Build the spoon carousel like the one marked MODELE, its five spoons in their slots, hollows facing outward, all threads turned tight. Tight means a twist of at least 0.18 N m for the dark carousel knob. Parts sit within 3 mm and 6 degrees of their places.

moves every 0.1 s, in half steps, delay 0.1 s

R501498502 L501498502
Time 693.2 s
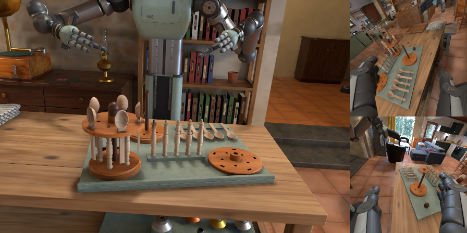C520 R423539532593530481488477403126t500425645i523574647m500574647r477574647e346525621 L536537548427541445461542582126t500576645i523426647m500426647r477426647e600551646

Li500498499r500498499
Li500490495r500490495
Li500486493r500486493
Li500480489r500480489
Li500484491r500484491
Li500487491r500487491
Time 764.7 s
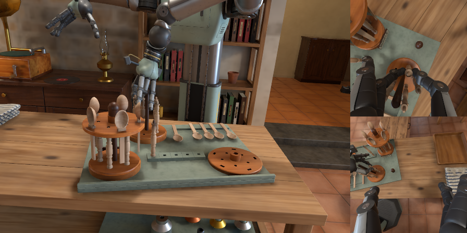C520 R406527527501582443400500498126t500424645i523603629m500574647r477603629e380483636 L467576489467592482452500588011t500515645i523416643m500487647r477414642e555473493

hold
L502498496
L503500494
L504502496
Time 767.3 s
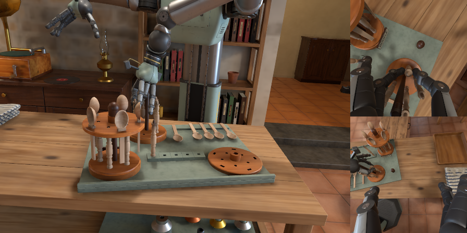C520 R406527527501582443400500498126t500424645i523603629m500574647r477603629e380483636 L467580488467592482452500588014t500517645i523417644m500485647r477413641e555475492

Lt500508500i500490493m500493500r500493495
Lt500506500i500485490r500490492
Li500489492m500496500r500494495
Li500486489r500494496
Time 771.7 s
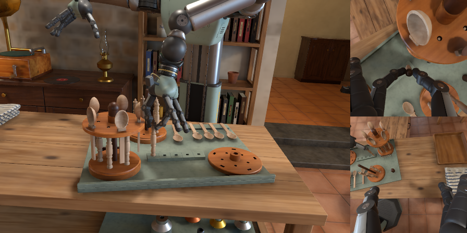C520 R406527527501582443400500498126t500424645i523603629m500574647r477603629e380483636 L487580446479592468417500556011t500515645i523403634m500487646r477403634e565478490

L495446527500488500500i500506505r500506505
L487454552500478500500i500507505r500507505
L477472575500472500500
L472488585500466500500
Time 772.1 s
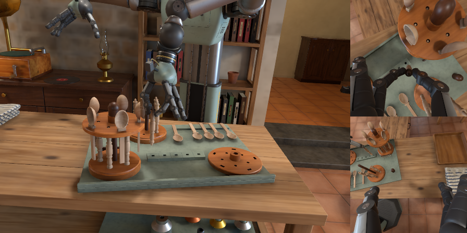C520 R406527527501582443400500498126t500424645i523603629m500574647r477603629e380483636 L484571457483593466410500543011t500515645i523410639m500487647r477410639e562472492

L470496587500464500500i500503502r500503502
L472498585498466500500
L476500579498470500500
L481506568498472500500e432494525
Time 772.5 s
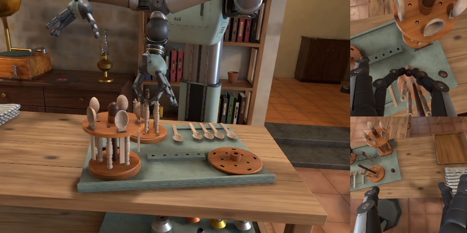C520 R405527527501582443400500498126t500424645i523603629m500574647r477603629e380483636 L478571473492592463402500522011t500515645i523412641m500487647r477412641e548473495

L488518545500480500500e444490524
L496524520e467500513
L501518506500498500500e486510503
hold
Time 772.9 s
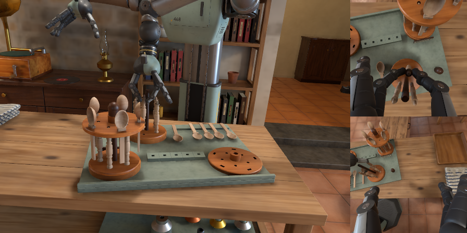C520 R405527527501582443400500498126t500424645i523603629m500574647r477603629e380483636 L475575481497592462401501510011t500515645i523413641m500487647r477413641e540472498

hold
hold
hold
L506500499
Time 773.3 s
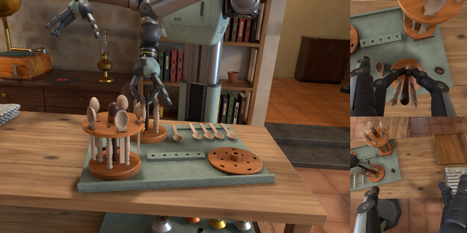C520 R406527527501582443400500498126t500424645i523603629m500574647r477603629e380483636 L475575481497592462401501510011t500515645i523413641m500487647r477413641e540472498

L508502497
L510502497
L508502499
L506504499
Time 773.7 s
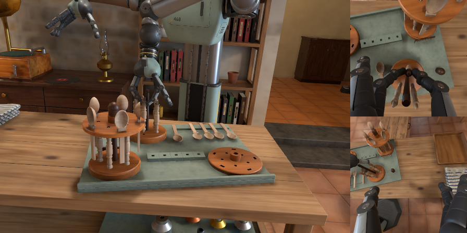C520 R406527527501582443400500498126t500424645i523603629m500574647r477603629e380483636 L476576480497592462401501510011t500515645i523413641m500487647r477413641e541473497

L504506502
L502506502
L502508502
L502508502
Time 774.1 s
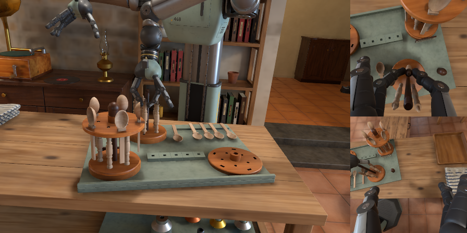C520 R405527527501582443400500498126t500424645i523603629m500574647r477603629e380483636 L477578480497592462401501510011t500515645i523413641m500487647r477413641e541474497

L502508502
L502508502
L502508502
L502506502
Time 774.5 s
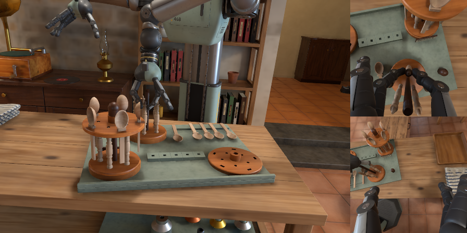C520 R406527527501582443400500498126t500424645i523603629m500574647r477603629e380483636 L476580480497592462401501510011t500515644i523413641m500487647r477413641e540475497

L502506502
hold
L504498502
hold
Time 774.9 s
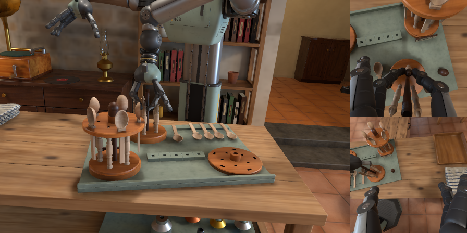C520 R406527527501582443400500498126t500424645i523603629m500574647r477603629e380483636 L476580481497592462401501510010t500515644i523413641m500487647r477413641e540476497

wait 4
Lt500494498m500510496
Lt500498500m500504499
Lt500501500m500499500
hold
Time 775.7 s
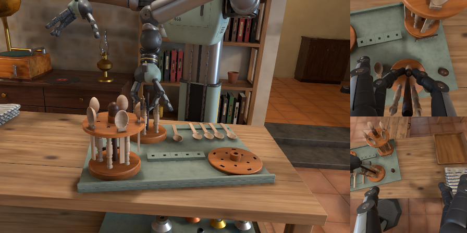C520 R406527527501582443400500498126t500424645i523603629m500574647r477603629e380483636 L476580480497592462401501510014t500516645i523413641m500485647r477413641e540476497

Lt500501500m500499500
Lt500501500
Lt500503500m500497500
Lt500508500i500495497m500492500r500495497
Lt500507500i500492494m500493500r500492494
Lt500504500i500489492m500496500r500489492
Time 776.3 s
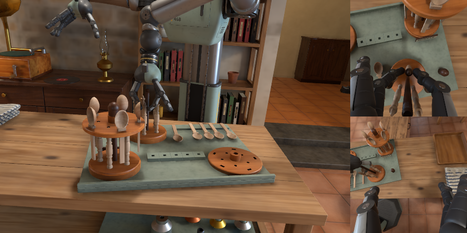C520 R406527527501582443400500498126t500424645i523603629m500574647r477603629e380483636 L476580480497592462401501510025t500522645i523410639m500480647r477410639e540476497

Li500490492r500490492
Li500491493r500492493
L502494502r500495496
L504468502
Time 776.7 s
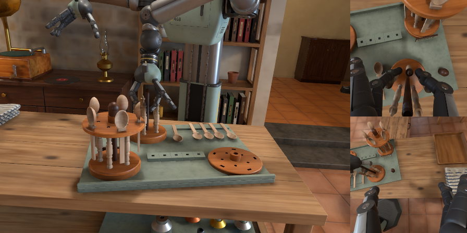C520 R406527527501582443400500498126t500424645i523603629m500574647r477603629e380483636 L476580480497592462401501510027t500523645i523401632m500479647r477402633e540475497

L508442499500498502500t500501500i500497497m500499500r500497498
L529434489500494502500t500505500m500495500r500496496
L556440478500488500500t500508500m500492500r500497498e544448498
L579462468500484500500t500510500i500496497m500490500e552452497
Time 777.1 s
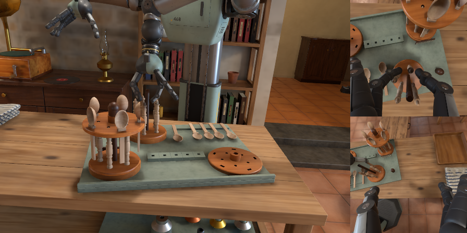C520 R405527527501582443400500498126t500424645i523603629m500574647r477603629e380483636 L482568478498592462400500505034t500526645i523400632m500475647r477398630e547466497

L597484460500480500500e565474490
L602496458500478500500i500497497e573494485
L604498456500478500500t500502500i500499499e575500487
L602500456500478500500e575500491
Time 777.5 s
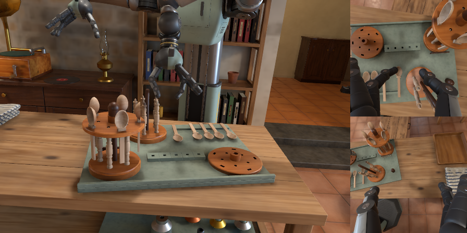C520 R406527527501582443400500498126t500424645i523603629m500574647r477603629e380483636 L504566469504592462401500490048t500533645i523397629m500468647r477398630e564462494

L602500458500478500500
L601498460498480498500
L602498458498480498500
L602502458498478500500
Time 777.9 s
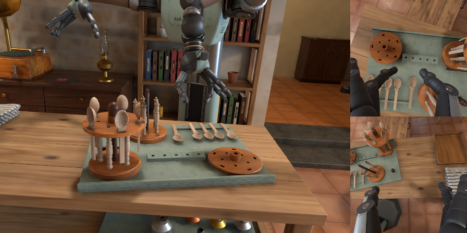C520 R406527527501582443400500498126t500424645i523603629m500574647r477603629e380483636 L523566460509592462403500476048t500533645i523397629m500468647r477398630e581463493

L600506458498478500500
L597520460498480500500
L585538465498482500500
L562562476498486500500
